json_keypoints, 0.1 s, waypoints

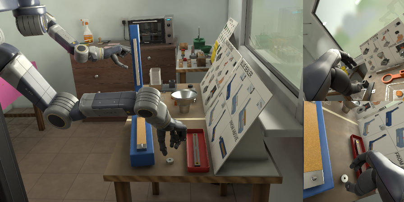R 585 -202 58, 0 0 -100, 65 76 0, 37, tips 15 21 124, 23 73 125, 6 73 125, -10 40 66, -21 39 59. L 459 378 220, 68 17 -71, -69 -18 -70, 47, tips 15 -16 124, 23 -77 126, 6 -78 126, -10 -40 66, -22 -39 59. Base. Camera 511 -1008 554, 3 93 -37, 100 -6 -7
{"right": {"points": [585.2, -201.9, 178.1, 566.4, -223.5, 58.2, 603.5, -180.6, 58.1], "thumb": [15.1, 20.9, 124.2], "index": [23.5, 72.5, 125.4], "middle": [6.2, 72.8, 124.9], "ring": [-10.0, 39.9, 66.1], "little": [-21.0, 39.0, 59.2]}, "left": {"points": [377.3, 357.5, 305.1, 436.3, 372.0, 196.4, 482.1, 383.6, 243.2], "thumb": [14.7, -16.1, 124.4], "index": [23.4, -77.3, 125.7], "middle": [6.1, -77.9, 125.8], "ring": [-10.2, -40.3, 66.1], "little": [-21.7, -38.9, 59.1]}, "base": [0.0, 0.0, 0.000]}

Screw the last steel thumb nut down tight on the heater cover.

{"right": {"points": [584.6, -201.9, 174.7, 566.0, -223.8, 54.8, 603.3, -180.8, 54.7], "thumb": [15.3, 21.1, 124.2], "index": [24.4, 73.2, 125.3], "middle": [6.1, 72.8, 124.9], "ring": [-10.4, 40.4, 65.7], "little": [-20.6, 38.9, 59.1]}, "left": {"points": [376.9, 357.4, 305.2, 435.9, 371.9, 196.5, 481.7, 383.5, 243.2], "index": [23.4, -78.6, 125.5], "middle": [6.1, -77.2, 125.1], "ring": [-10.2, -40.4, 65.3], "little": [-21.2, -39.2, 59.2]}, "base": [0.0, 0.3, 0.000]}
